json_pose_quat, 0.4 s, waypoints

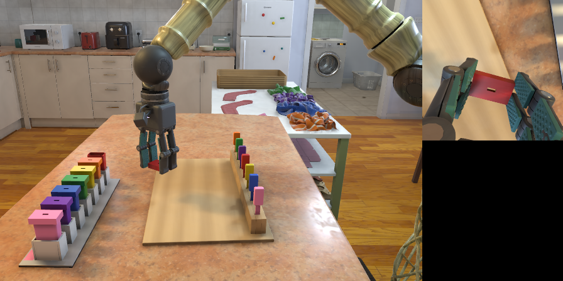R 669 -574 105, 0 1 -100, 23 -97 -1, 50. Base. Camera 1112 126 454, -62 -71 -34, -75 66 1
{"arm": {"position": [0.669, -0.574, 0.105], "rotation": [0.005, -0.993, -0.115, 0.002], "gripper": 0.050}, "base": [0.000, 0.000, 0.000]}

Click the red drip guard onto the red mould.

{"arm": {"position": [0.741, -0.679, 0.145], "rotation": [0.002, -0.945, -0.328, -0.001], "gripper": 0.041}}
